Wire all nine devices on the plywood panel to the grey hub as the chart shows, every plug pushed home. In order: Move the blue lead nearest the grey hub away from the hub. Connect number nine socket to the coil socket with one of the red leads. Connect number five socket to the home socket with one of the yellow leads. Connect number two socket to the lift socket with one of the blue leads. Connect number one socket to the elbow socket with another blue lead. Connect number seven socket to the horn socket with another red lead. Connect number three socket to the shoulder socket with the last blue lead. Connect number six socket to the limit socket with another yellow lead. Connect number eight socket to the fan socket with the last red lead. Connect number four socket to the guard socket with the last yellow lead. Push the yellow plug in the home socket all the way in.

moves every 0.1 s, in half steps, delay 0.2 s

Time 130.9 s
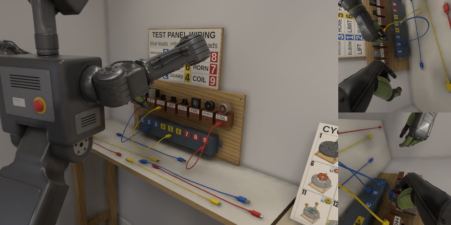C515 R471578569546572552428497569003t514534625i517559626m507545563r490543556l478542551e522510486 L415579581498572570400500497016t515475624i515431625m506457574r490460566l479461559e321518551

Rm500499501
hold
hold
hold
hold
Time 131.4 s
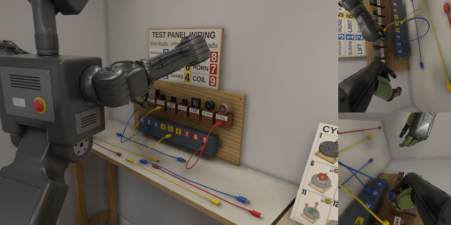C515 R471578569545572552427496568003t514533625i516559626m507545563r490543556l478542551e522510486 L415578581498572570400501497016t515475624i515431625m506457574r490460566l479461559e320518551

R502498496 L502498496
hold
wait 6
R505496501502502499500
R509496507503502498500
R508498509
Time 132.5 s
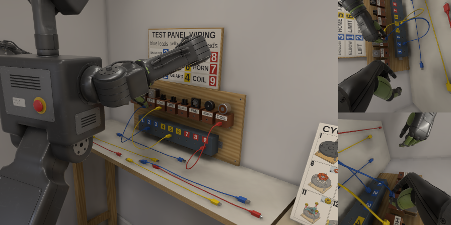C515 R472578569545572552427496568003t515533625i516559626m507544563r490543556l478542551e522510486 L415579581498572570400501497016t515475624i515431625m506457574r490460566l479461559e321518551

R505500509
R504502507
R506502506
R505500504
R505498501
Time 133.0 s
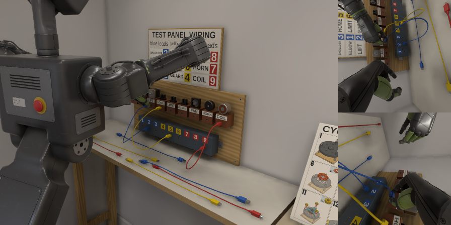C515 R474579572546571553428496569003t515533625i516559626m507544563r490543556l478542551e522511486 L415579581498572570400501497016t515475624i515431625m506457574r490460566l479461559e321518551

hold
Rt500512497i502487496 L502498499
R504498500t500514496i502486495
Rt500516495i502484494m500501499
Rt501518494i503483493
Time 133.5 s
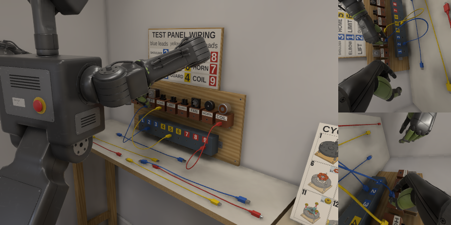C515 R474579572546571553428496569003t515533625i516559626m507544563r490543556l478542551e522511486 L415578581498572570400501497016t515475624i515431625m506457574r490460566l479461559e321518551

Rt501519493i503481493
Rt501520493
hold
hold
hold
